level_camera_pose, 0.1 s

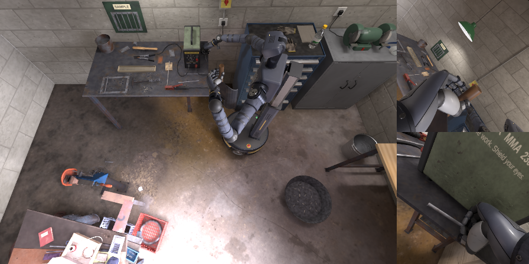R 52 1484 1570, -20 98 -2, -97 -20 -10, 0, tips 17 39 106, 18 57 108, 7 43 69, -10 41 61, -22 40 56. L 115 860 769, 60 0 80, 80 0 -60, 19, tips 14 -30 124, 23 -64 125, 2 -63 124, -13 -61 122, -28 -61 110. Base. Camera 2280, -1 91 41, 100 1 0
R513871642480598498403480490000t500500500i500500500m500500500r500500500l500500500 L529715442560500580580500440019t500500500i500500500m500500500r500500500l500500500 B500500500

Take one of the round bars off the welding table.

Rt501506497i501493496m500500499r500501498 L529715442560500580580500440004t505466485i498519493m502508497r500503499
